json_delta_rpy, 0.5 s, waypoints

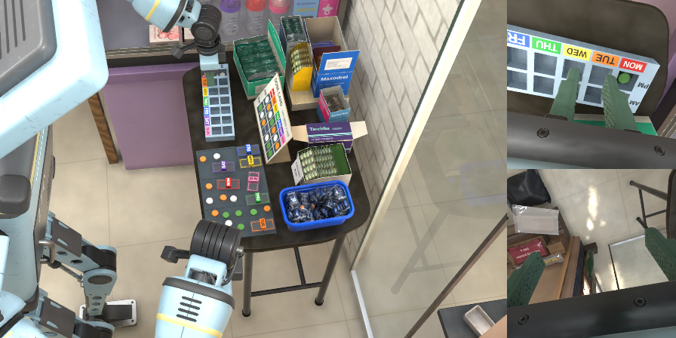R 400 -164 949, 0 0 -100, 0 100 0, 110. L 393 527 759, 1 0 -100, -4 100 0, 26. Base. Camera 415 -580 2066, 5 52 -85, 100 -6 2

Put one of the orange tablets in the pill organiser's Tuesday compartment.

{"right": {"position": {"x": 0.1, "y": 0.0, "z": 0.1}}, "left": {"position": {"x": -22.2, "y": -200.9, "z": -3.0}, "rotation": {"roll": -0.1, "pitch": -0.1, "yaw": 2.5}}, "base": {"forward": 0.0, "left": 0.1, "turn_left": 0.0}}
